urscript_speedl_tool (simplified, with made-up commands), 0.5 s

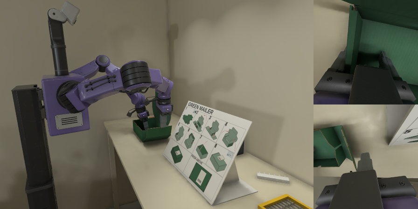R 19 336 1081, -5 98 19, 32 20 -93, 0. L -98 457 1417, 16 98 11, 33 5 -94, 71. Base. Camera 476, -1 21 98, 100 4 0

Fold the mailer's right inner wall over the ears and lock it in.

right: speedl(in_tool([-0.006, -0.014, 0.056, 0.11, -0.01, 0.02]), a=5)
right: rq_move(255)
left: speedl(in_tool([0.000, 0.000, 0.000, 0.00, 0.00, 0.00]), a=5)
left: rq_move(60)
set_base([0.000, 0.000, 0.000])
